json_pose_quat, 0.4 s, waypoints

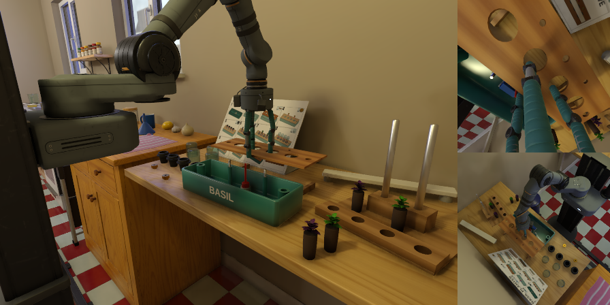R 533 -102 130, 2 0 -100, 100 2 2, 68. Base. Camera -111 -639 370, 66 69 -28, 72 -70 -2
{"arm": {"position": [0.533, -0.102, 0.130], "rotation": [0.008, 0.699, 0.715, 0.008], "gripper": 0.068}, "base": [0.000, 0.000, 0.000]}

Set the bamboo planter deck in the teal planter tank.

{"arm": {"position": [0.483, -0.106, 0.131], "rotation": [0.004, 0.691, 0.723, 0.004], "gripper": 0.063}}
